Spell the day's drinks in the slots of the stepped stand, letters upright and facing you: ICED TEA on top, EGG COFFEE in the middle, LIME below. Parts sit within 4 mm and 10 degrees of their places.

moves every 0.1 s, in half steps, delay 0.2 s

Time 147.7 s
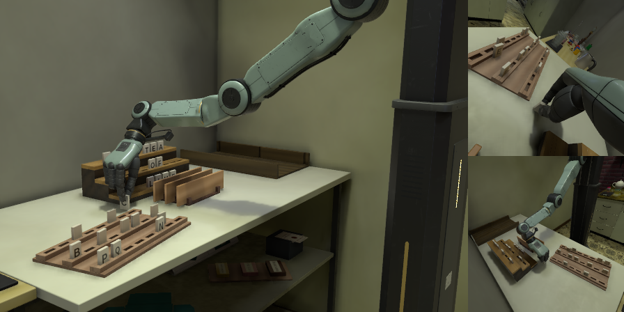C512 R421607619498600495453495412000t519545649i522567651m508554578r487550569e505532610

R499506498
R500510500t501506499i501493498
R500508500t500502500i500498500
Rt500499500i500501500
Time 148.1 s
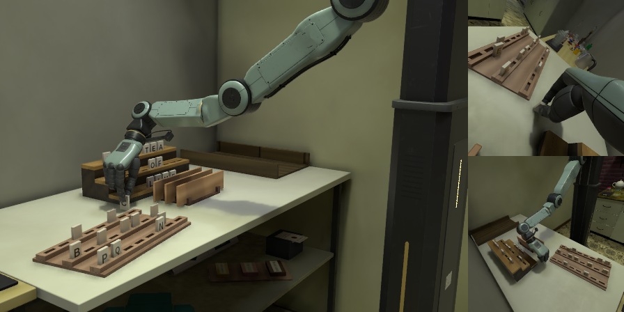C512 R421607619498600495453495412000t519545649i522567651m508554578r487550569e505532610

R500502500
R502504499t500499499i500501499
Rt500499500
R500498500t500497500i499503500
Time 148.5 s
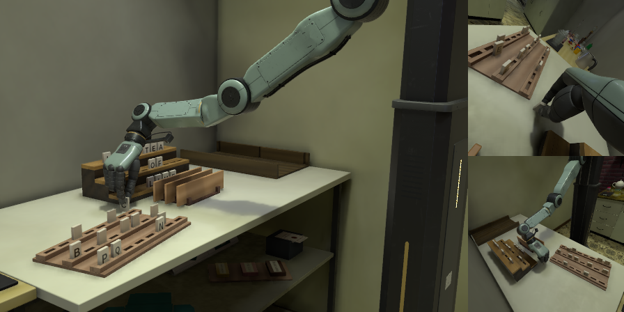C512 R421609619498600495453495412000t519543649i522568651m508554578r487550569e504532610

R500488500t500493500i499507500m500500502r500499503
R502478499t500495500r500499506
R507470496505500497500i500504500m500497506r500498507
R512466493509504495500i500501500m500499505r500499506
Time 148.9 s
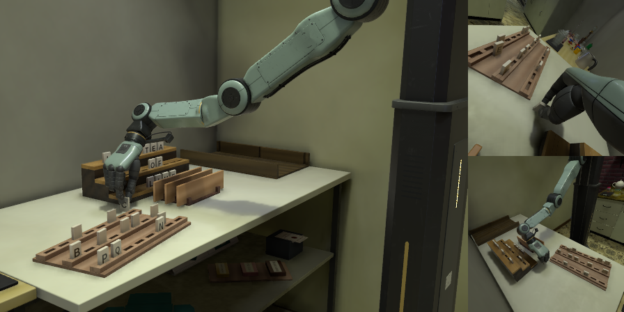C512 R421608619498600495452495412003t519540649i521571651m508554578r487550570e505532610

R508478493507522496500r500499505
R503494498503544498500m500500503
R503502501500562500500m500500503
R500502500500570500500
